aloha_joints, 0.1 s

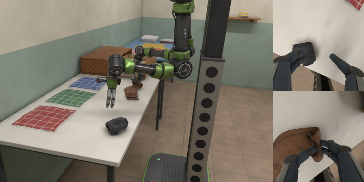R joints 14 -14 104 27 -81 106, 373 -271 47, -10 -17 -98, -53 -83 20, 2, tips 0 -8 141, 12 11 144, -12 11 145. L joints 33 -11 114 42 -101 85, 396 332 137, 13 5 -99, 36 -93 0, 59, tips 0 39 146, 12 -38 147, -12 -38 146. Torso joints 751. Base. Camera 30 1386 642, 19 -91 -37, -98 -22 3
[0.568, -0.191, 1.988, 0.725, -1.760, 1.479, 0.47, 0.000, 0.039, 0.146, 0.012, -0.038, 0.147, -0.012, -0.038, 0.146, 0.249, -0.248, 1.809, 0.476, -1.408, 1.846, 0.02, 0.000, -0.008, 0.141, 0.012, 0.011, 0.144, -0.012, 0.011, 0.145, 0.751, 0.000, 0.000, 0.000]

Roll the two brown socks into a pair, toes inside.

[0.568, -0.191, 1.988, 0.726, -1.760, 1.479, 0.47, 0.000, 0.039, 0.146, 0.012, -0.038, 0.147, -0.012, -0.038, 0.146, 0.149, -0.217, 1.798, 0.353, -1.436, 1.948, 0.00, 0.000, 0.013, 0.130, 0.012, -0.007, 0.136, -0.012, -0.008, 0.135, 0.751, 0.000, 0.000, 0.000]
